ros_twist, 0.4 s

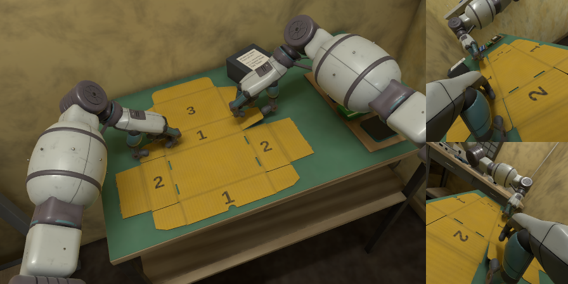R 834 -25 31, -2 18 -98, -12 98 18, 31, tips 26 22 135, 24 92 135, 8 55 93. L 803 259 2, 1 -2 -100, -14 99 -2, 29, tips 24 -24 133, 25 -92 135, 8 -54 93. Base. Camera 197 147 710, 64 -5 -77, -20 -97 -10

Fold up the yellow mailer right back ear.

right_twist: {linear: {x: -0.010, y: 0.076, z: 0.067}, angular: {x: 0.04, y: 0.01, z: 0.01}}
right_gripper: {position: 0.027}
right_thumb: {thumb_x: -0.001, thumb_y: 0.002, thumb_z: -0.003}
right_index: {index_x: 0.000, index_y: 0.000, index_z: 0.000}
right_middle: {middle_x: 0.000, middle_y: 0.000, middle_z: 0.000}
left_twist: {linear: {x: 0.000, y: 0.000, z: 0.000}, angular: {x: 0.00, y: 0.00, z: 0.00}}
left_gripper: {position: 0.030}
left_thumb: {thumb_x: 0.000, thumb_y: 0.000, thumb_z: 0.000}
left_index: {index_x: 0.000, index_y: 0.000, index_z: 0.000}
left_middle: {middle_x: 0.000, middle_y: 0.000, middle_z: 0.000}
cmd_vel: {linear: {x: 0.000, y: 0.000}, angular: {z: 0.000}}
